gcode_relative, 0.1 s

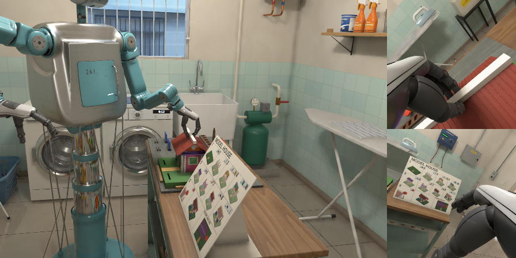R 337 -431 1130, 16 36 -92, 88 38 30, 96, tips 15 -12 123, 21 106 124, 4 106 125. L 429 268 995, 3 1 -100, -70 -71 -2, 12, tips 15 -32 124, 24 -59 125, 6 -59 125. Base. Camera 1279 -980 1450, -53 80 -27, 83 56 4

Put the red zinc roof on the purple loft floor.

T2 G91 G1 X0.0 Y0.0 Z0.0 A0.0 B0.0 C0.0 S17.5
T2 M100 (thumb) -0.1 3.0 0.0
T2 M100 (index) 0.1 -3.0 0.0
T2 M100 (middle) 0.0 -2.5 0.1
